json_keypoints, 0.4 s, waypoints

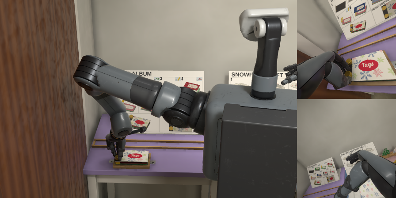R 489 -93 1213, 12 86 -50, 99 -15 -1, 96, tips 17 -13 122, 29 106 123, 6 107 125, -18 107 121. L 387 532 852, 0 -1 -100, -79 -61 0, 17, tips 16 -31 123, 25 -65 124, 6 -65 124, -13 -42 57. Base. Camera -1015 39 1787, 88 23 -42, 25 -97 -1
{"right": {"points": [474.4, -195.1, 1273.1, 431.9, -84.0, 1213.1, 546.6, -101.0, 1212.3], "thumb": [16.8, -12.7, 121.9], "index": [29.1, 106.0, 123.5], "middle": [5.6, 107.0, 124.6], "ring": [-18.0, 106.8, 121.1]}, "left": {"points": [386.8, 532.3, 971.9, 371.8, 520.3, 852.0, 401.4, 543.1, 851.8], "thumb": [16.4, -30.9, 123.0], "index": [25.1, -64.7, 124.2], "middle": [5.6, -64.9, 124.2], "ring": [-13.5, -42.3, 56.9]}, "base": [0.0, 0.0, 0.000]}

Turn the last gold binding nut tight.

{"right": {"points": [474.7, -195.0, 1273.0, 432.1, -83.9, 1213.1, 546.9, -100.9, 1212.2]}, "left": {"points": [389.9, 533.3, 973.5, 383.2, 512.3, 853.6, 395.4, 553.1, 853.4], "thumb": [16.5, -28.5, 123.2], "index": [25.2, -67.0, 124.1], "middle": [5.6, -67.2, 124.4], "ring": [-13.3, -41.5, 57.3]}}
